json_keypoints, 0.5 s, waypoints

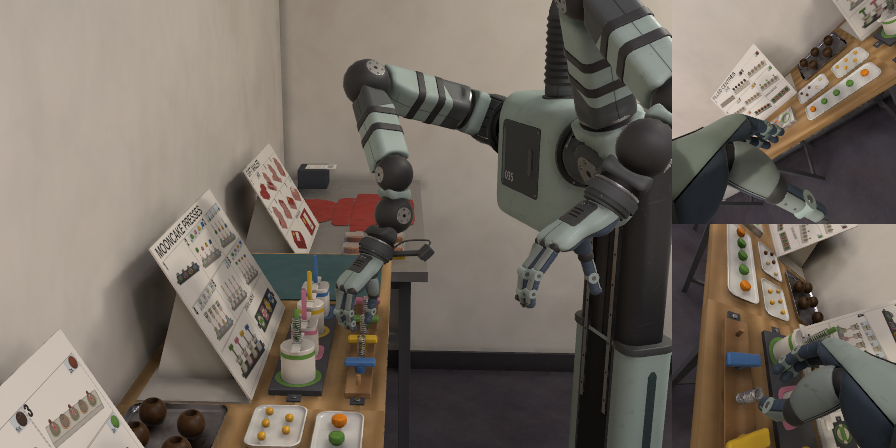R 440 26 75, 0 0 -100, 90 44 0, 27, tips 12 19 104, 20 59 105, 5 59 106, -8 34 55. L 307 471 273, 0 0 -100, -100 0 0, 81, tips 13 10 103, 18 -89 104, 3 -89 105, -11 -90 102. Base. Camera 805 1329 625, -23 -94 -26, -97 25 -2
{"right": {"points": [439.9, 25.5, 194.6, 418.5, 15.5, 74.6, 461.2, 36.3, 74.7], "thumb": [12.4, 19.3, 104.2], "index": [20.1, 59.2, 105.3], "middle": [5.0, 59.5, 105.6], "ring": [-8.3, 34.0, 55.2]}, "left": {"points": [307.7, 471.6, 392.7, 257.2, 471.3, 272.8, 357.8, 471.4, 272.6], "thumb": [12.6, 10.3, 103.3], "index": [17.8, -89.0, 104.3], "middle": [3.3, -89.5, 105.3], "ring": [-10.6, -90.1, 102.1]}, "base": [0.0, 0.0, 0.000]}

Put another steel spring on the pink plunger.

{"right": {"points": [435.7, 24.5, 138.5, 414.3, 14.5, 18.5, 456.8, 35.1, 18.5], "thumb": [12.6, 19.1, 104.3], "index": [20.1, 58.6, 105.3], "ring": [-8.3, 34.0, 55.3]}, "left": {"points": [307.5, 471.2, 392.8, 257.1, 471.2, 272.9, 357.7, 471.3, 272.7]}, "base": [0.1, 0.0, 0.000]}
